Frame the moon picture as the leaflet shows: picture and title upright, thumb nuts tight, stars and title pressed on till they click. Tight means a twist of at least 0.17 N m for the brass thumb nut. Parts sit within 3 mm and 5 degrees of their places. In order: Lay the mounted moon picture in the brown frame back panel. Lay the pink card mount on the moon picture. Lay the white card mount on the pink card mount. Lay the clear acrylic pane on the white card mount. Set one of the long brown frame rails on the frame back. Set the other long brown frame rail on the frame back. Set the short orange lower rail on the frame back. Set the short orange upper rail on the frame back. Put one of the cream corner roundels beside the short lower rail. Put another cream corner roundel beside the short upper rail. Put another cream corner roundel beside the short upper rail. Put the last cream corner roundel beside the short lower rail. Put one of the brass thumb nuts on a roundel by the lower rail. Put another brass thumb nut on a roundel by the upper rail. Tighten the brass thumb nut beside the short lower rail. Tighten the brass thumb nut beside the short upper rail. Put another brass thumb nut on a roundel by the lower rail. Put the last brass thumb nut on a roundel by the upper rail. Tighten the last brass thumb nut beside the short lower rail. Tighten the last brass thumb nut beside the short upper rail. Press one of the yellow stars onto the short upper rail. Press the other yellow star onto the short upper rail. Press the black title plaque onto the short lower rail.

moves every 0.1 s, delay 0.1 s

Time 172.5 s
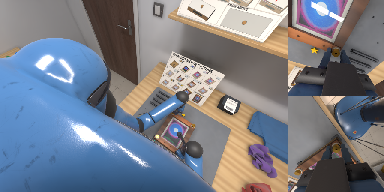C559 R558701264500600500415500447034e546650185 L557701333500600500405500531033e489650291

R500500500499446500500 L499499500500446500500
R500500500499446500500 L500499500500446500500
R499499500500446500500 L500500500500446500500
R500499500500446500500 L500500500500446500500
R500500500500447500500 L500500499500446500500
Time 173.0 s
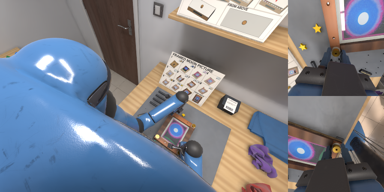C559 R558701264500600500501500400034e547650186 L557701333500600500424500435033e489650291

R500500500500447500500 L500500499500447500500
R500500500500446500500 L500500500500447500500
R500500500500446500500 L500499500500446500500
R500500500500446500500 L500499500500446500500
R500500499500447500500 L500500500500446500500
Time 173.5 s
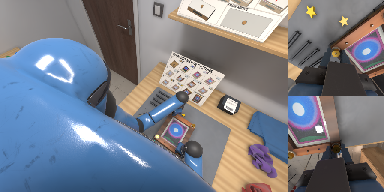C559 R558701264500600500586500449034e546650186 L557701333500600500516500401033e489650291

R500500499500447500500 L500500500499446500500
R500500500500446500500 L500500500500446500500
R500500500500446499500 L500500500500446500500
R500499500500446499500 L500500500500447500500
R499499500500446500500 L500499500500447500500
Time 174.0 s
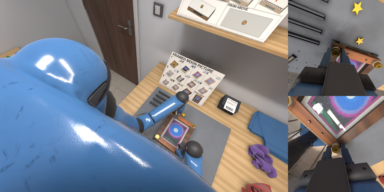C559 R558701264500600500588500547034e546650185 L557701333500600500593500463033e489650291

R499500500500447500500 L500499500500446499500
R500500500500447500500 L500500500500446499500
R500500500500446500500 L500500500500446500500
R500500500500446500500 L500500500500446500500
R500500500500446499500 L500500500500446500500
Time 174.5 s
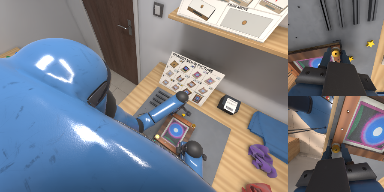C559 R558701264500600500506500600034e546650186 L557701333500600500580500560033e489650291

R500500500500446499500 L500500500500447500500
R500499500500447500500 L500499500500447500500
R500499500500452500500 L500499499500451500500
R500500500500460500500 L500500500500459500500
R500500500500473500500 L500500500500473500500
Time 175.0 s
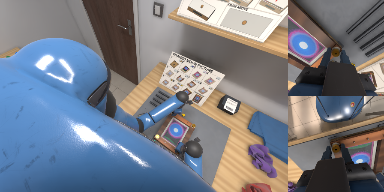C559 R558701264500600500420500560034e547650186 L557701333500600500494500600033e489650291

R500500500500488500500 L500500500500488500500
hold
hold
R500500500500500500484 L500500500500501500485
hold
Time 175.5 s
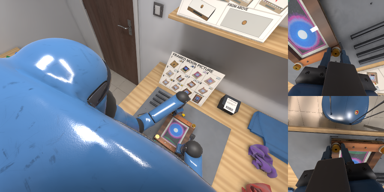C559 R558701264500600500408500538034e547650186 L557701333500600500469500595033e489650291

L500499500
hold
hold
hold
R500499500500502500500 L500500500500502500500
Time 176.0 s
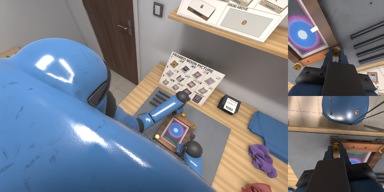C559 R558701264500600500408500538024e546650186 L557701333500600500470500595023e489650291

R500499500500513500500 L500500500500512500495
R500499500500526500500 L500500500500525499500
R500499500500539500500 L500500500500539499500
R500499500500548500500 L500500500500549500500
R499499500500553500500 L500500500500553500500
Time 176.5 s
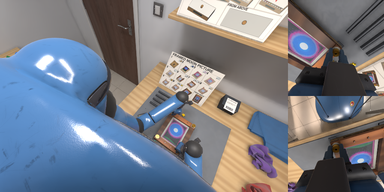C559 R558701264500600500435500576024e546650186 L557701333500600500515500599022e489650291

R499499500501554500500 L500500500500553500500
R499499500501553500500 L500500500500554500500
R500499501500553501500 L500500500500554500500
R500499501500554501500 L500500500500554500500
R500499501500554500500 L500500500500554500500
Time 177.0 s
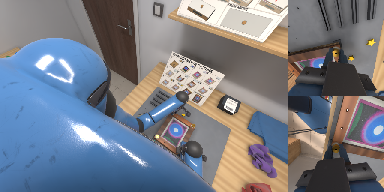C559 R558701264500600500530500595024e546650186 L557701333500600500592500539022e489650291

R500499501500554500500 L500500500500554500500
R500499501500554500500 L500500500500554500500
R500499501500554500500 L500500500500554500500
R500499502501554500500 L500500500500554500500
R500500502501554500500 L500500500500554499500
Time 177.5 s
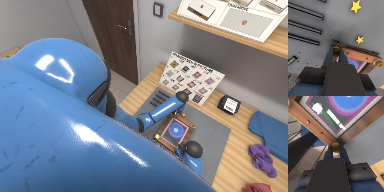C559 R558701264500600500597500524024e546650186 L557701333500600500581500441022e489650291

R500500502500554500500 L500500500500553499500
R501499502500553500500 L500500500500553500500
R501499502501553500500 L500500500500554500500
R501499502501554499500 L500500500500554500500
R501499501501554499500 L500500500500554500500
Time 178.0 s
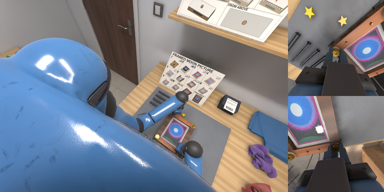C559 R558701264500600500571500430024e546650185 L557701333500600500492500400022e489650291

R501499501500554500500 L500500500500554500500
R501499501500554500500 L500500500501554500500
R501499501500554499500 L500500500501554500500
R501499501500554499500 L500500500500554500500
R501499501500554500500 L500500499500554500500
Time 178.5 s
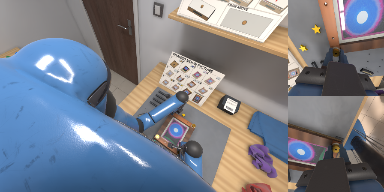C559 R558701264500600500477500403024e547650186 L557701333500600500410500455022e489650291

R501500500500554500500 L500500499500554500500
R500499500500554499500 L500500499500554500500
R500499500500552499500 L500500499500552500500
R500499500500544500500 L500500499500544500500
R500499500501534500500 L500500500500534500500
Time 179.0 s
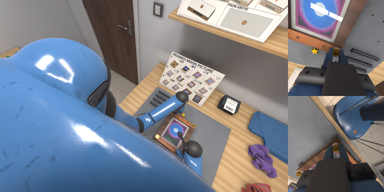C559 R558701264500600500406500466024e546650185 L557701333500600500414500551022e489650291

R500499500501519500500 L500500500500519500500
R500499500500507500500 L500500500500507500500
hold
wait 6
R500498500500500500514 L500500500500500500514
R500498500500500500509 L500500500500500500511
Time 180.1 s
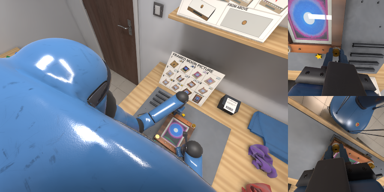C559 R558701264500600500400500491024e546650185 L557701333500600500429500570022e489650291

hold
hold
R499500499500493500500 L500499499500493500500
R499500500500481500500 L500499499500481500500
R500500500500468500500 L500500500500468500500
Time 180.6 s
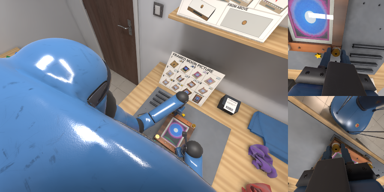C559 R558701264500600500402500482033e546650185 L557701333500600500423500564033e489650291

R500500500500455500500 L500500500500455500500
R500500499500449500500 L500500500500448500500
R500500500500447500500 L499499500500447500500
R500500500500446500500 L499499500500447500500
R500500500500446500500 L500500500500446500500
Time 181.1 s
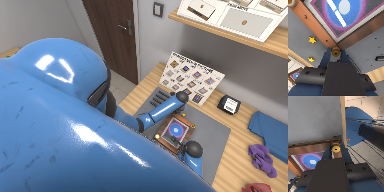C559 R558701264500600500452500412033e546650185 L557701333500600500402500481033e489650291

R500500500500446500500 L500500500500446500500
R500500500500446500500 L500500500500446500500
R500500500500446500500 L500500500500446500500
R500499500500447500500 L500500500500447500500
R500499500500447500500 L500499500500447500500
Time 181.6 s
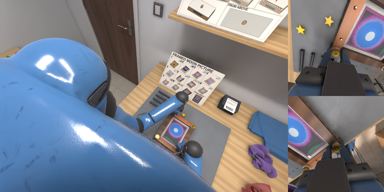C559 R558701264500600500550500413033e546650185 L557701333500600500466500406033e489650291

R500500500500446500500 L500499500500446500500
R500500500500446500500 L500500500500446500500
R500500500500446500500 L500500500500446500500
R500500500500446500500 L500500500500446499500
R500500500500446499500 L500499500500446499500
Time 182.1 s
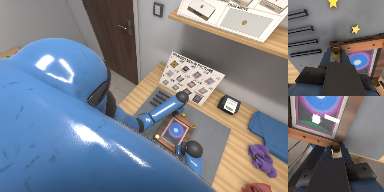C559 R558701264500600500600500498033e546650186 L557701333500600500562500422033e489650291

R500499500500447499500 L500500500499446500500
R500499499500447500500 L500500500499447500500
R500500500500446500500 L500500500500447500500
R500500500500446500500 L500499499500446500500
R500500500500446500500 L500499499500446500500
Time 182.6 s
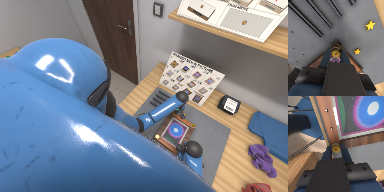C559 R558701264500600500554500584033e546650185 L557701333500600500599500512033e489650291

R500500500500446500500 L500500500500446500500
R499500500500446500500 L500500500500446500500
R500499500500446500500 L500500500500446500500
R500499500500446500500 L500500500500446500500
R500500500500447500500 L500500500500447500500
